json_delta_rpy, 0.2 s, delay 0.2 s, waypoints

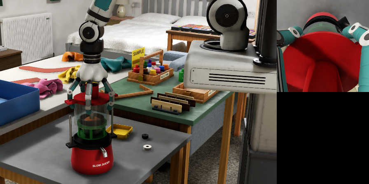R 486 7 238, 1 0 -100, -69 73 -1, 114, tips 0 -66 146, 62 -20 146, 38 52 146, -38 52 146, -62 -20 146. Base. Camera 100 1291 712, 16 -94 -31, -98 -18 3

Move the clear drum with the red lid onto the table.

{"arm": {"position": {"x": 0.8, "y": -0.4, "z": 52.7}, "rotation": {"roll": 0.1, "pitch": 0.2, "yaw": 0.0}, "grip": 0.63, "thumb": {"thumb_x": 0.0, "thumb_y": 22.7, "thumb_z": -2.0}, "index": {"index_x": -34.7, "index_y": 11.5, "index_z": -6.2}, "middle": {"middle_x": -20.8, "middle_y": -28.6, "middle_z": -6.0}, "ring": {"ring_x": 21.7, "ring_y": -28.7, "ring_z": -6.0}, "little": {"little_x": 34.9, "little_y": 11.6, "little_z": -6.0}}, "base": {"forward": 0.0, "left": 0.3, "turn_left": 0.0}}
